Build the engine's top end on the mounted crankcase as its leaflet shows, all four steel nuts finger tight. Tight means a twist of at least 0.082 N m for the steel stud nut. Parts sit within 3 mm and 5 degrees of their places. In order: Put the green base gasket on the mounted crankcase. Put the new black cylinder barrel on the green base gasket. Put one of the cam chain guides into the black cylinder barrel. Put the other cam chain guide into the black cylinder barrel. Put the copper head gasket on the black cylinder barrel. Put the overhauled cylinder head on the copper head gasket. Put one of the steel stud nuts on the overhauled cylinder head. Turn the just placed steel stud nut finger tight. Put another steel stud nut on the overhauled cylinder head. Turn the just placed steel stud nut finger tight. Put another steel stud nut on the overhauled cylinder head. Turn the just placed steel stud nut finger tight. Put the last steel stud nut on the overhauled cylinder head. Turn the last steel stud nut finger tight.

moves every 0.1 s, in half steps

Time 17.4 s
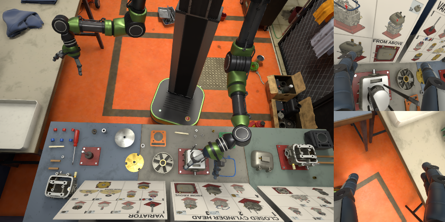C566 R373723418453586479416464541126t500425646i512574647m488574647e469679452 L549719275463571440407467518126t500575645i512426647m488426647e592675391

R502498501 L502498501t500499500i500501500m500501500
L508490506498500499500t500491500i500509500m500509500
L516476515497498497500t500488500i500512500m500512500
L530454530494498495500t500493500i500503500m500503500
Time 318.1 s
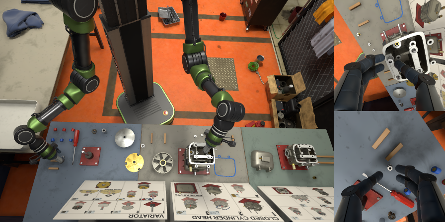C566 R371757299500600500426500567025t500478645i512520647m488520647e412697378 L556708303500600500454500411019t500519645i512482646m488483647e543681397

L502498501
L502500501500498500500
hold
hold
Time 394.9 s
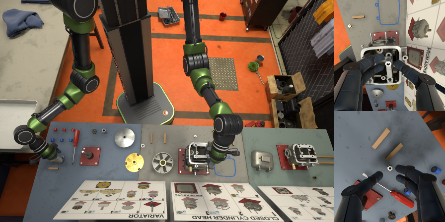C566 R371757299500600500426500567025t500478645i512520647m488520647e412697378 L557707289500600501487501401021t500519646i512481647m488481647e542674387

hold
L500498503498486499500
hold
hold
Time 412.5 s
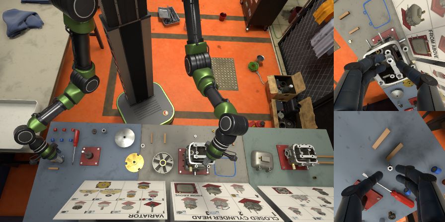C566 R371757299500600500426500567025t500478645i512520647m488520647e412697378 L555707290500600499445500416021t500522646i512482647m488485646e544673387

Lt500496500m500497501
hold
hold
hold
L502504501502462501500t500501500m500498500
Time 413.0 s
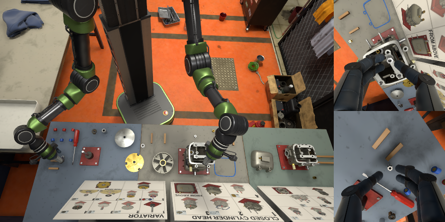C566 R371757299500600500426500567025t500478645i512520647m488520647e412697378 L555707290500600499445500416019t500519645i512482647m488483646e544673387

L503510500503432500500
L501508498500436500500
L501502498498464499500
hold
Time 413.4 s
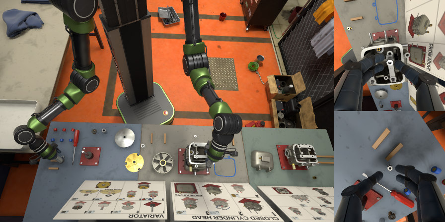C566 R371757299500600500426500567025t500478645i512520647m488520647e412697378 L555708290500600500475500403020t500519645i512482647m488482646e542675388

hold
hold
L499496504
hold
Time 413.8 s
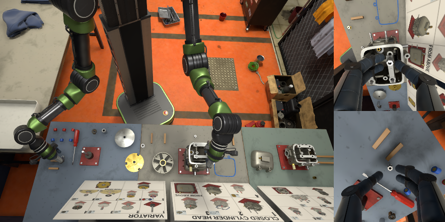C566 R371757299500600500426500567025t500478645i512520647m488520647e412697378 L555709290500600500476500403020t500520645i512482647m488481646e541675389

L499494504
hold
hold
hold
Lt500492500i500508499
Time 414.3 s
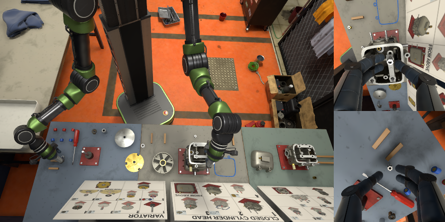C566 R371757299500600500426500567025t500478645i512520647m488520647e412697378 L555708290500600500476500403020t500519645i512482647m488481646e541675389

Lt500491500i500519492
Li500519492
Lt500495500i500514493
Lt500493499i500518490
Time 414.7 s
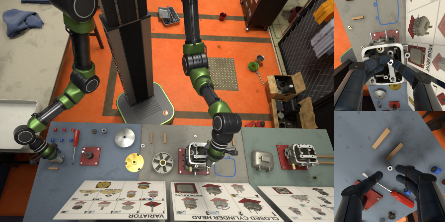C566 R371757299500600500426500567025t500478645i512520647m488520647e412697378 L555708290500600500476500403007t500512646i512494643m488481646e541675389

Lt500493498i500518490
Lt500496498i500517489
L499502502i500517489
Lt500495497i500517489
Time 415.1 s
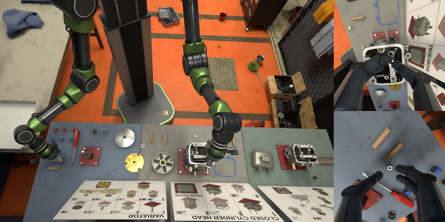C566 R372757299500600500426500567025t500478645i512520647m488520647e412697378 L556708290501600500476500403006t500512646i512497641m488481646e541675389

Lt500493497
Li500514492
Li500513494
Lt500492497i500512495
Lt500491497i500512496
